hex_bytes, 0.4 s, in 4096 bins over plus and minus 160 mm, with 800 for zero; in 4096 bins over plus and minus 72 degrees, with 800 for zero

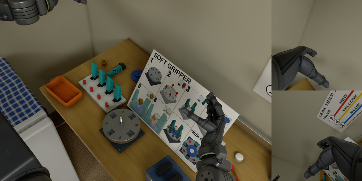R 165 554 400, -55 -17 82, 81 14 57, 81, tips 13 -10 103, 18 89 104, 3 90 105, -11 90 102, -24 88 86. L -173 459 776, 88 35 32, 27 19 -94, 81, tips 13 11 103, 20 -89 104, 5 -89 105, -9 -34 56, -18 -32 50. Base. Camera 998, 0 78 62, 100 0 0

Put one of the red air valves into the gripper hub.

7FF8047FF800800800000800800800800800800800800800800800800800800800220DC3C1158A4A7B1D000800800800800800800800800800800800800800800800800800800
